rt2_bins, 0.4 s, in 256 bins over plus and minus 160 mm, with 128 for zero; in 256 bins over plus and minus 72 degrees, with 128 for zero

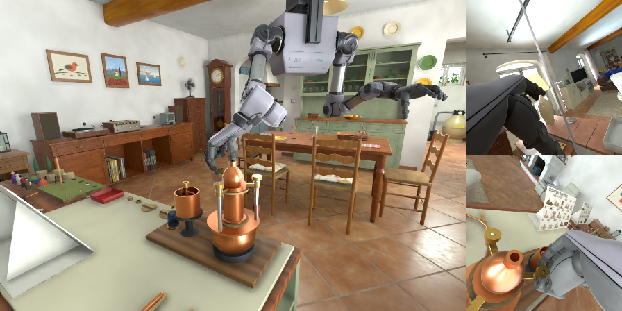R 495 -519 263, 1 0 -100, -20 -98 0, 19, tips 14 29 124, 22 63 126, 5 63 125, -11 40 64, -27 38 57. L 457 249 426, 66 -26 -71, -75 -13 -65, 96, tips 15 12 123, 26 -105 124, 5 -106 125, -16 -106 122, -40 -102 103. Base. Camera 1130 -641 467, -94 23 -25, 24 97 -1

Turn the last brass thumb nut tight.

0 128 128 128 128 128 68 200 127 112 133 129 137 131 128 135 131 128 128 129 128 128 128 128 128 128 128 128 128 0 128 128 128 128 128 128 128 128 128 128 128 128 128 128 128 128 128 128
